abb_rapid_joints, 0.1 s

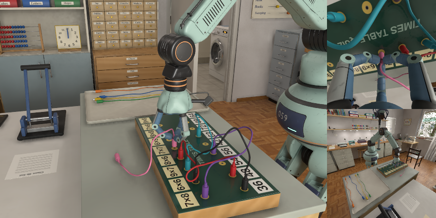R joints -11 44 85 -2 45 -32, 557 115 71, 1 0 -100, 71 70 0, 8, tips 0 -12 132, 10 6 133, -11 6 133. Torso joints 302. Base. Camera 768 777 436, -24 -90 -37, -96 26 0
MoveAbsJ [-11.4,44.5,84.9,-2.0,44.5,-32.0], vmax, fine, tool0;
g_MoveTo 8.1;
Set_thumb [0.0,-12.1,132.3];
Set_index [10.3,6.0,132.7];
Set_middle [-10.6,5.9,132.6];
Set_torso [302.4];
Set_base [0.0,0.0,0.0];

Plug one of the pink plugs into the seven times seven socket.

MoveAbsJ [-11.4,44.7,84.8,-2.0,44.4,-32.0], vmax, fine, tool0;
g_MoveTo 0.0;
Set_thumb [0.0,-5.1,128.4];
Set_index [1.3,0.0,125.7];
Set_middle [-1.6,0.9,125.6];
